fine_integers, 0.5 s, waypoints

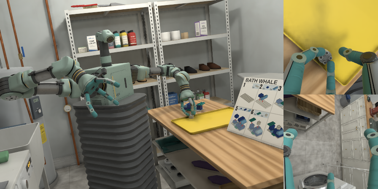R 339 -431 306, 78 1 -62, 29 -90 34, 142, tips 0 -82 147, 71 41 147, -71 41 147. L 421 268 42, 27 -33 -90, 57 -70 43, 31, tips 0 28 147, 20 -10 148, -18 -10 147. Base. Camera 943 -1197 501, -50 85 -19, 87 48 -13
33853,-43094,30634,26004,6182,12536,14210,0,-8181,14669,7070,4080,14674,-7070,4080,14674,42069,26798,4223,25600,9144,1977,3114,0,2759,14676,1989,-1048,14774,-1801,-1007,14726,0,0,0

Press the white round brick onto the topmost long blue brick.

33874,-43109,30624,25996,6176,12556,14210,0,-8180,14669,7068,4079,14675,-7068,4079,14675,41955,27772,8921,25425,9698,2098,1608,0,2753,14697,685,-890,14276,-398,-848,14165,-6,12,-1
